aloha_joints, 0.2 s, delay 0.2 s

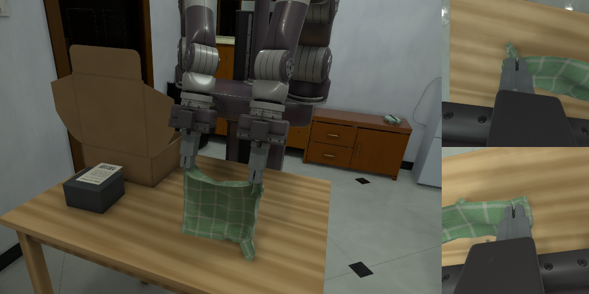R joints -28 2 63 70 -17 31 41, 465 -13 207, 30 -1 -95, 0 -100 1, 2. L joints -7 9 38 100 -9 15 15, 469 145 209, 31 0 -95, 0 -100 0, 2. Torso joints 749. Base. Camera 998 258 510, -86 -31 -41, -36 93 4
[-0.129, 0.158, 0.667, 1.748, -0.151, 0.254, 0.265, 0.02, -0.485, 0.035, 1.099, 1.218, -0.291, 0.539, 0.714, 0.02, 0.749, 0.000, 0.000, 0.000]

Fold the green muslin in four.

[-0.141, 0.128, 0.702, 1.829, -0.131, 0.245, 0.260, 0.04, -0.514, -0.011, 1.133, 1.305, -0.234, 0.529, 0.703, 0.05, 0.749, 0.000, 0.000, 0.000]
